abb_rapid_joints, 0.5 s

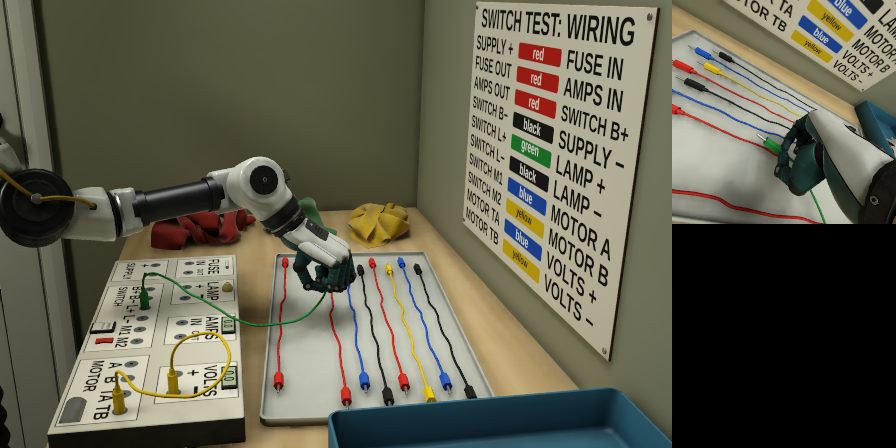R joints 27 33 65 9 -62 43, 534 -565 38, 6 5 -100, 64 -77 0, 0, tips 18 37 106, 19 53 108, 7 44 68, -10 41 60, -21 41 54. Torso joints 348. Base. Camera -176 -1330 503, 66 69 -31, 72 -69 0
MoveAbsJ [27.2,32.9,65.1,9.0,-62.0,42.7], vmax, fine, tool0;
g_MoveTo 0.0;
Set_thumb [17.7,37.4,106.2];
Set_index [19.2,52.7,108.0];
Set_middle [6.7,43.9,67.6];
Set_ring [-9.6,41.4,60.3];
Set_little [-21.2,40.5,54.4];
Set_torso [347.6];
Set_base [0.0,0.0,0.0];

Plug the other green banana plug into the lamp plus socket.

MoveAbsJ [27.2,33.1,65.4,9.3,-62.4,42.6], vmax, fine, tool0;
Set_thumb [18.5,48.5,100.3];
Set_index [20.6,42.8,101.6];
Set_middle [6.7,44.4,65.1];
Set_ring [-10.3,42.4,57.0];
Set_little [-21.6,41.6,52.1];
Set_base [0.1,-0.2,0.0];
